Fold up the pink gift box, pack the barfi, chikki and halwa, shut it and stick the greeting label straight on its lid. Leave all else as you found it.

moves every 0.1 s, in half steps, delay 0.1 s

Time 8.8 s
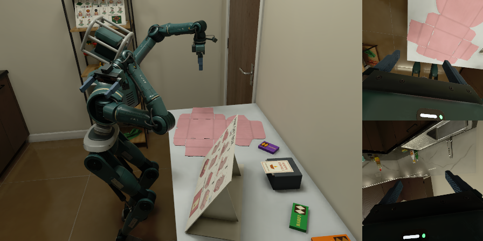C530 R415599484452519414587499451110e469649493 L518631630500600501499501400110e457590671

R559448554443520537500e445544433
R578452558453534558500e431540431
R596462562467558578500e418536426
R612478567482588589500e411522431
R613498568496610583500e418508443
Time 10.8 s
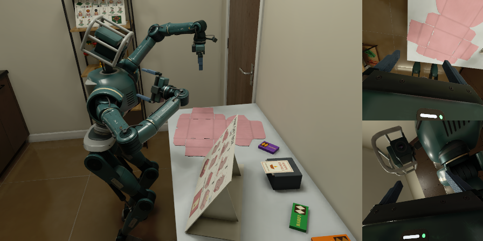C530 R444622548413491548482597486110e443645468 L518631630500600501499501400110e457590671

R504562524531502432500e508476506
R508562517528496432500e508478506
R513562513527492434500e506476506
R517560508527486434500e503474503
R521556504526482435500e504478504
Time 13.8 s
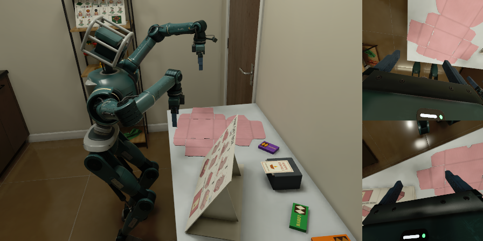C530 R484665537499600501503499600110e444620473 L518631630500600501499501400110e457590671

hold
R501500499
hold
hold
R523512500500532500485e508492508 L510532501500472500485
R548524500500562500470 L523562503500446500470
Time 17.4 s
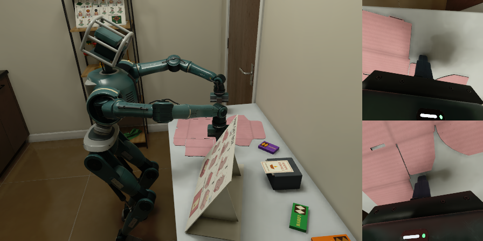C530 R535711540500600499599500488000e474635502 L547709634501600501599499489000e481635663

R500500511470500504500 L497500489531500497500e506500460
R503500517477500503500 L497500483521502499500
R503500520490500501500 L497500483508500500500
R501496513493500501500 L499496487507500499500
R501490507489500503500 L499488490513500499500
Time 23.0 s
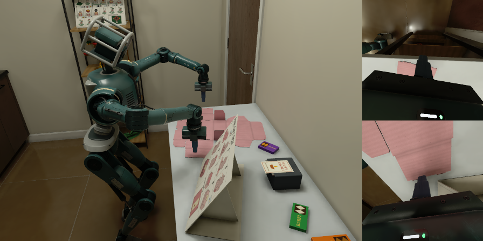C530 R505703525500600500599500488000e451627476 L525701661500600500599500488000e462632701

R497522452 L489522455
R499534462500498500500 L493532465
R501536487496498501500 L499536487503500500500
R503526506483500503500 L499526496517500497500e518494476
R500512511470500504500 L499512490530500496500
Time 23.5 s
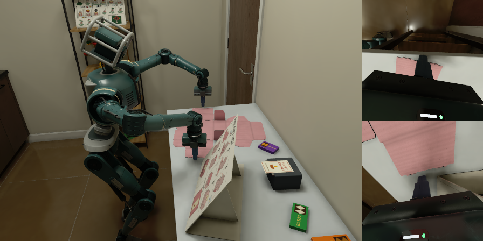C530 R505710518499600497599500488000e451630475 L523708655500600503599500489000e466633697

R501502513477500503500 L500502486523500497500
R501504518490500501500 L500500486
R501498516494500500500 L500494492507500499500
R501492513490500501500 L500486492513500499500
R501480513477500503500 L499478484523500497500
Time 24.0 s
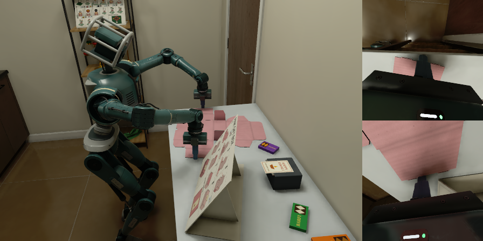C530 R505710520497598480599500488000e458627481 L523708654502598520599500489000e470630690

R501470516465500504500 L499470482535500496500
R503464520458500506500 L497466477544502496500
R504462524452500506500 L497464472548502494500
R506462531450498507500 L494466466550502496500
R506464537450498507500 L494468460550502496500
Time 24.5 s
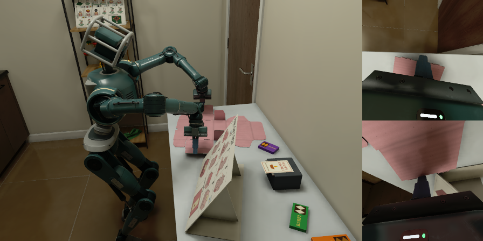C530 R505701522493581442599500488000e471622502 L523699652507581558599499489000e477624671

R506470540450500507500 L494474458548500497500
R506476540462500504500 L494480460537500497500
R501480516508500500500 L499484484492502503500
R494484492555498493500 L494486511445502507500e474460593
R460498497574500489500 L459496516428500507500
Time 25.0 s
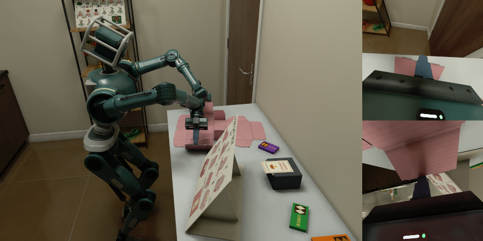C530 R506694527490562422599500488000e476621515 L522692646509562578599500489000e480624658

R426514520574500489500e424508361 L419512501431500507500
R415524534568500492500 L402522493435500508500
R421528540564500493500 L402526487436500507500
R445536558558500493500 L424534460439500507500
R473540569550500493500 L451542439448500507500
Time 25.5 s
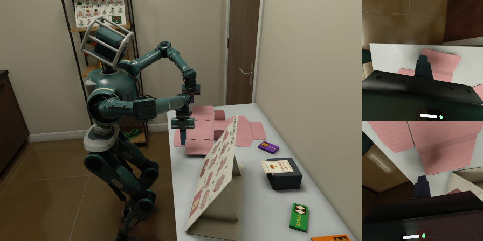C530 R487698534498598481599500489000e454625478 L500696645503598520599499488000e462623698

R494530548528500497500 L479532453469500506500
R500514520511500500500 L492514480486500503500
hold
L499502499
hold
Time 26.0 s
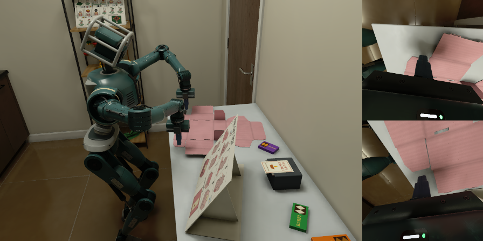C530 R485703542500600499599500489000e453629477 L495701637500600500599500488000e461627701

hold
R497528497 L497528503
R496550496497500500500 L496550501503498500500
R499542501483500503500e534500531 L496540496518498499500e530500465
R501516507470500504500 L497516489530500496500e542484438
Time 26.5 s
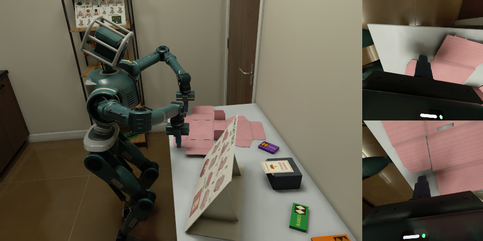C530 R485709542500600499599500489000e454631477 L495707637500600501599500489000e462630700

R503504514479500501500 L500502486523500497500e531484452
R503504517492500500500 L500502486
R503500517496500501500 L499496493506500500500
R501494513490500501500 L499490493510502499500
R503484511482500501500 L497480489520502497500
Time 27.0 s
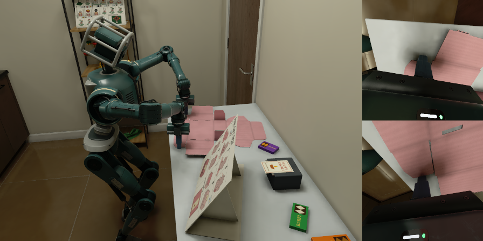C530 R485710543497598479599501488000e464627489 L495709635502598520599500489000e470626689

R501474513472500503500 L497474486530500496500
R503470517466500506500 L496472482534500497500
R503470520465500504500 L496472479534500497500
R503472523467500504500 L496474476533502496500
R501478521477500503500 L497478477523502497500
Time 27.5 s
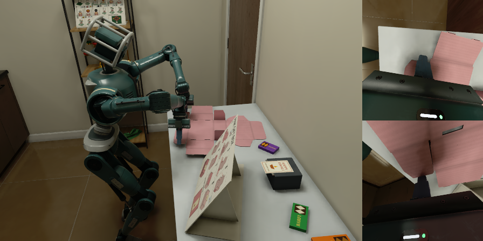C530 R485704544494588452599500488000e472623504 L495702634505588547599500490000e476621674

R501494504516500499500 L499494496486500503500
R499510487555498493500 L503512517448500507500
R497524480572498490500 L504528524428500507500e443528653
R496536482574500489500 L501538521425500507500e432546644
R500538492572500490500 L501538510429502508500
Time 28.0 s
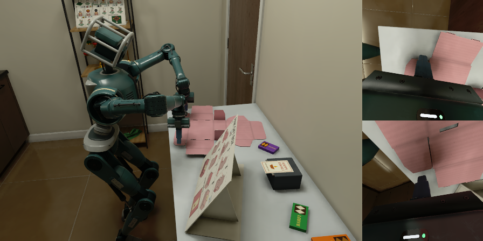C530 R485705543497598479599500489000e460628483 L495703636503598521599500489000e466625694

R501530501568500492500 L500530500432502508500
R501516510555500493500e424538441 L499518493445500507500
R503502517542500494500 L499504487459500504500
R504492521533500496500 L500490480466500503500
R504482524527500496500 L499480476472500503500
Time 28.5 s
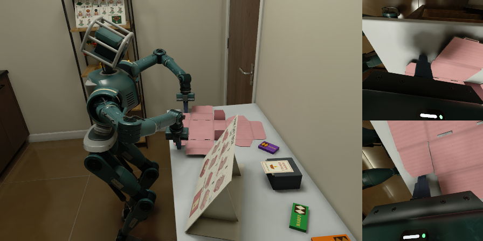C530 R485709545503595531599500489000e441638467 L495708634497595469599500489000e453638711

R506478540517500497500 L493478459483500503500
R507484552 L492484446e527484476
R507490555499500501500 L493492445503500500500e537480466
R507490552493500501500 L494496449507500499500
R506488545492500503500 L496506465
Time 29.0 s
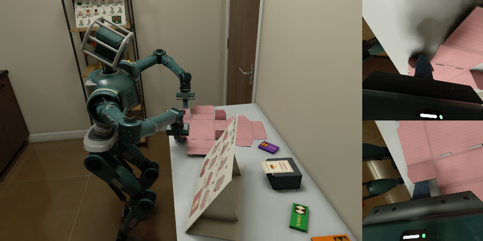C530 R486704554505592540599500489000e445636470 L494703624496592460599499489000e456635708

R506488542 L496514482
R508500554499500501500 L497514483
R508516554 L500498492
R506532548 L497480489503500500500
R504542535 L496474476
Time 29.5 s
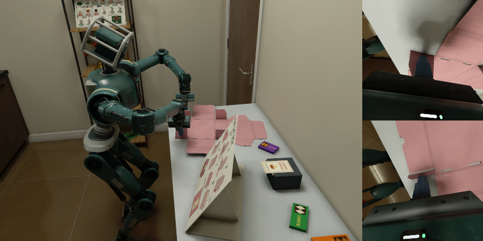C530 R487703567504594535599501489000e457633479 L493703620496593463599500489000e460635704

R503534517 L496492459
R501516504 L494516449
L496536450
R500510500500500500500 L497544463500500500500
L500530480
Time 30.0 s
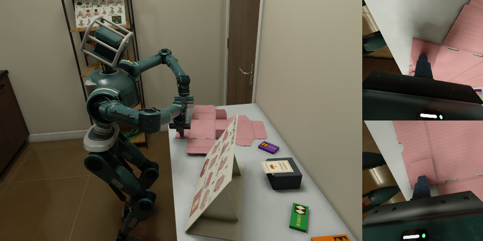C530 R488708571504593535599500488000e462635483 L492704609496593464599500489000e466634696

R500506497497500500500 L501506499501500499500
R496482476490500501500e492478494 L504480524508500500500
R492456449482500504500e477462483 L506456551518500499500
R490440428476500504500e469456480 L507442572525500497500
R482446422472500503500 L511442579531500497514
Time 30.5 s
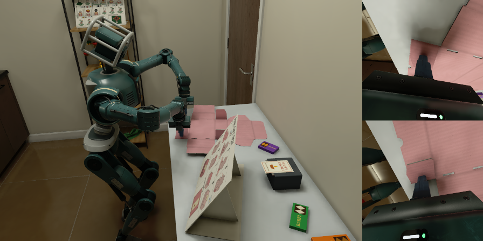C530 R487704566503596528599500488000e459631482 L492702612497596471599500489000e466631696

R453470456469500497500 L527440550535500496500
R424496503470502490500 L541440510535500496527e524442439
R422508538475502486500 L552458487524500499500
R438508559482500487500 L559482483510500499523
R472506582489500489500 L565498486503500500500
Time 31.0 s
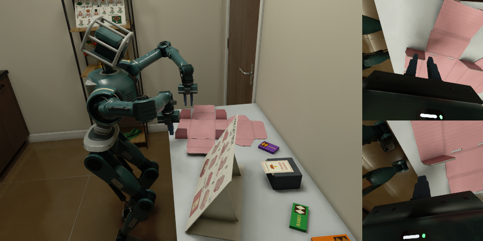C530 R472698561511599501599490488000e464619491 L502687621500600500599500489033e469619686

R500506596494502492500e562482619 L566502484500500500520
R513506600499500493500e549490617 L565506483
R514506602500500492510e538498612 L565506483500500500520
R517506602500500492506e528502608 L565506483
R517506602500500492506 L566506484500500500520
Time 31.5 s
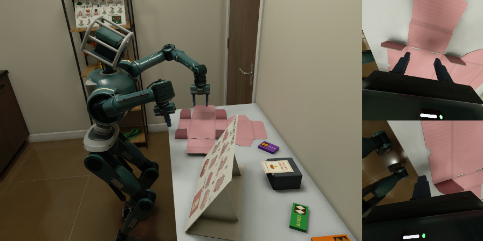C530 R472700587519598496597480489007e476617523 L521688617499600500599501489071e476623674

R514506602501500493500 L566506484
R515506600501500493500 L566506482500500497520
R517506596500500492500 L565506483
R513504589500498494504 L559506486500500500500
R510502558501498496500 L537504492
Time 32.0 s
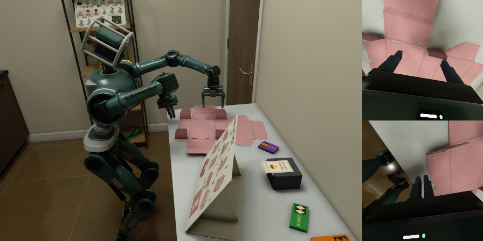C530 R476702615526596496596474489011e477621550 L539689612500600500599500489100e481630657

R506502523 L516502496
hold
R501500499500500500500
hold
hold
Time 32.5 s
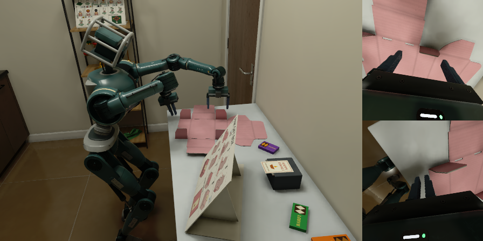C530 R476702620527596497596473489012e477622553 L542689611500600500599500488100e481631655

L508542508
R501502501 L516582513
R517516506499500496500 L510592510
R530528510499502493500 L501572501
R527524507500502494500 L497548500
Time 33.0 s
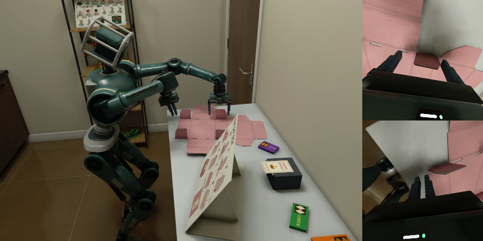C530 R479704621529596496595471489012e477624554 L544705613500600500599500488100e483640654

R520512503 L497526500
R517494497499500496500 L499512501
R521482496499500493509 L497512500501502501500
R524474496499500487500
R527472496497502480519 L496512501
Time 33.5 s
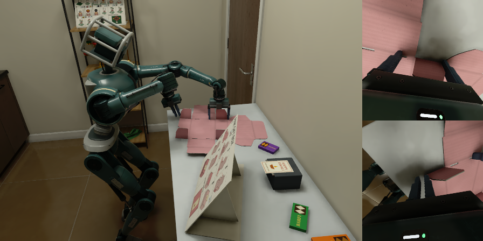C530 R483704622533594496594467489015e476622555 L545708613501600500599499488100e483641654

R534476494496502476500
R541480493497502475508
R544486493497500475500
R548492492496500473500
R550496490494502472500
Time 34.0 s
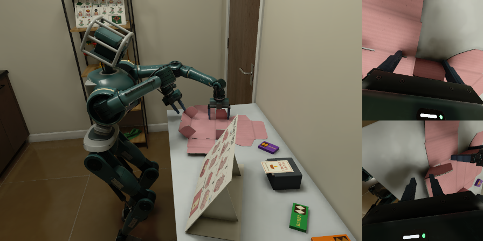C530 R489698621551586494585449490034e474617557 L545708613501600500599499488100e483641654

R551500492494502472500e497502514
R547506490496500476500e506520506
R544510490497500480495e511530500
R540512492497502483500e510528499
R531514492499502490500e511528494 L496508501
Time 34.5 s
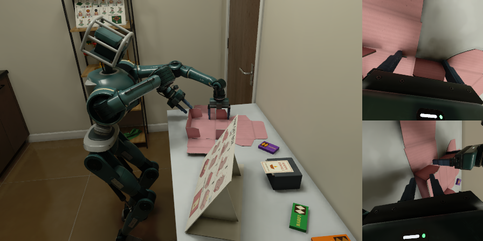C530 R502696619572569491568428492031e474620560 L545708613501600500599499488100e483641654

R518514493499500499500e508518492 L493492501
Re506510494 L490474501
L486464503
L480464503
L476464501500500503500
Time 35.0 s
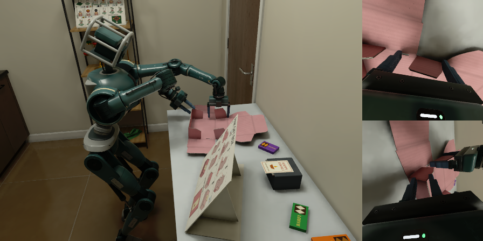C530 R504696619575566491565425492031e475622559 L544704613501600500599499488102e482638656

L473466501
L466468503
L458472503
L452476506e487468533
L449482506500500506486
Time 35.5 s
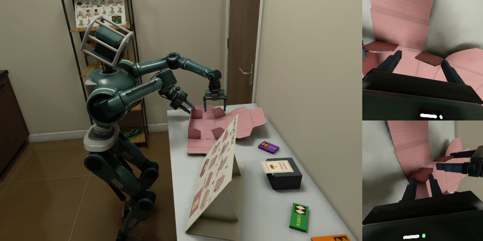C530 R505696619575566491566425492031e475622559 L537694614503600500599497488102e480630664

L452492506
L455498506501500507470
L460508506
L467514504501502507474
L472518503
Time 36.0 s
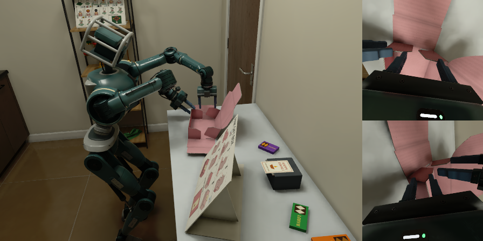C530 R505697619575566491566425492031e475622559 L526690615502600500599498488068e477624673

L477520503501500504491
L484522499
R497506494 L492526494
R470490482500502508500 L494524494
R443472463501500516494 L497524497
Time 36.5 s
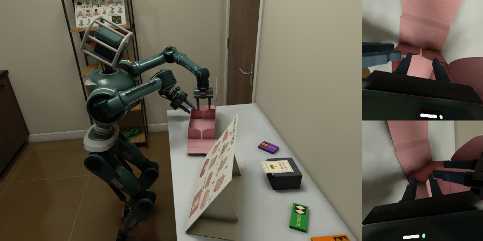C530 R504696619575566491566425492031e475622559 L522692615502600500599498488054e476624674

R446468435503500523500
R460480409504500530491
R470490397506502534500
R476492394506502534496
R483494393504500530500
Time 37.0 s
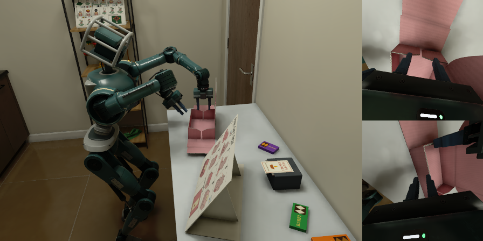C530 R492690600559581493580441490019e476615536 L522692615502600500599498488053e476624674

R490498391501500524496e472496370
R496500391501500521500e461500376
R499502391503500523497e449510376
R499502391503500523500
R497502393501500521500
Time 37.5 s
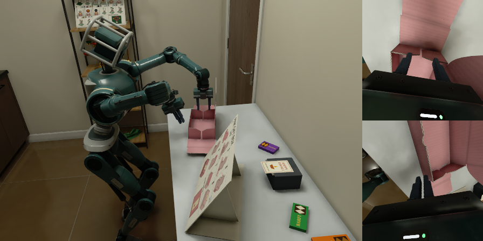C530 R490689570538592495592461489006e468616500 L522692615502600500599498488053e477624674

R499502391501500521500
R500502393503500523494
R506508395511500523500
R510516400521498521500e410546426
R518524405533496518500e411552439
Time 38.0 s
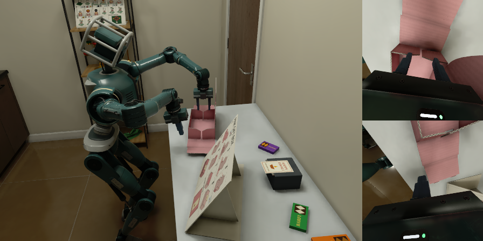C530 R490690539517598503598483487000e442627469 L522692615502600500599498488053e477624674

R528530412540496517500e424552455
R535546431535496513500e458538477
R538554451525498509500
R527538473513498504500
R513516490
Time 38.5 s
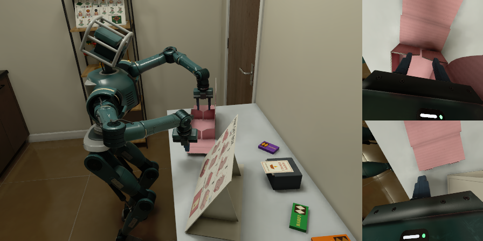C530 R498700520504595532599500487000e432637463 L522692615502600500599498488053e477624674

hold
hold
hold
hold
R504504501
hold
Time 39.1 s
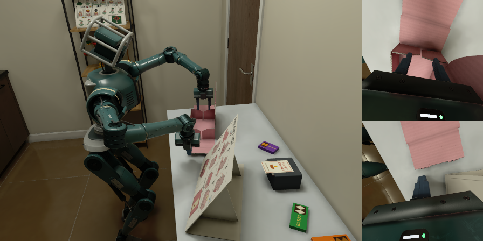C530 R498701520504595532599500488000e432637463 L522692615502600500599498488053e477625674

hold
hold
R514532506
R524558513499498501500
R521544521
R511508525503500500500
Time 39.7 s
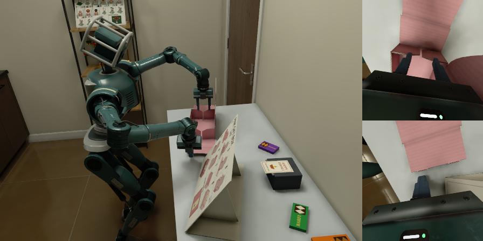C530 R501707521504595532599500489000e436638465 L522692615502600500599498488053e477625674

R507482527504500499500
R506468528
R506466537503500500500
R507472541506500500500
R508480545516500499500
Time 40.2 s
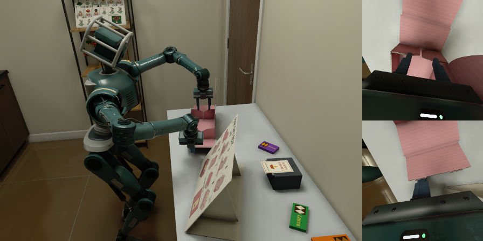C530 R502702530504594534599500489000e441636467 L522692614502600500599498488053e477625674

R510492547523500497500
R507524538517500497500
R506546528507498499500e517508508
R501536527500488497500
R500502525494476489510
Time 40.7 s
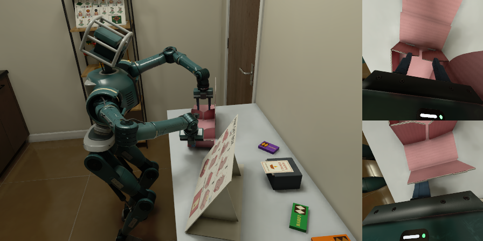C530 R503706539505589546600500490000e444638469 L522693614502600500599498488053e477624674

R493466524480448477507
R491450528466420472515
R500444534459404473500e554452545
R513446535456400479524e564446561
R534452534458398486500e573452579
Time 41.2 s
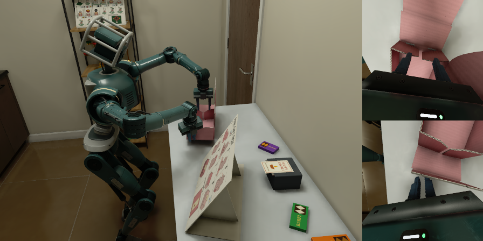C530 R502695546502597524583485554021e454628478 L522693614502600500599498488054e477625673

R555460535463400491520e575466589
R571472540473406496500e566478589
R571486540484420499518
R548496534493452499500
R524504530497482500514
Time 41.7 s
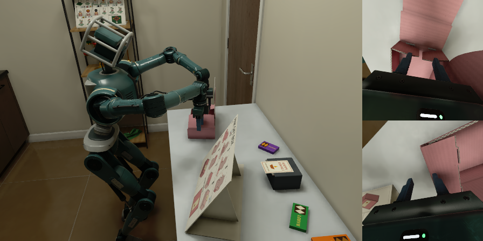C530 R516686556499600500514500599058e470624498 L522693614502600500599498488053e477625673

R510516524
R506526523
R504520516
hold
hold
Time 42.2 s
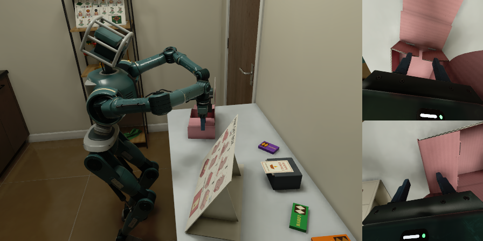C530 R517689562500600500511501599067e472625502 L522693614502600500599498488053e477625674

hold
hold
R504518510
R506528520500502500487
R506528525500502494500
R506522523497500489487
